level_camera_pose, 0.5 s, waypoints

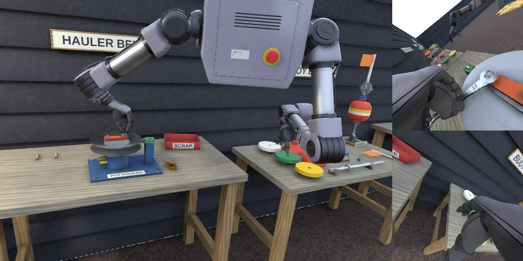R 447 437 1193, 0 100 0, -1 0 100, 96, tips 15 -12 123, 26 105 124, 5 106 125, -16 106 122, -40 102 103. L -313 414 1237, 12 99 2, -98 12 -16, 12, tips 15 -35 123, 22 -62 126, 5 -62 126, -12 -43 55, -28 -40 51. Base. Camera 580, 2 31 95, 100 -8 0
R612609548500600500499500600096t500500500i500500500m500500500r500500500l500500500 L422603559512599502402512484012t500500500i500500500m500500500r500500500l500500500 B500500500

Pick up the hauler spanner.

R611609548500600500499500600096 L415603556507600504412508453000t501486495i499519493m500514493
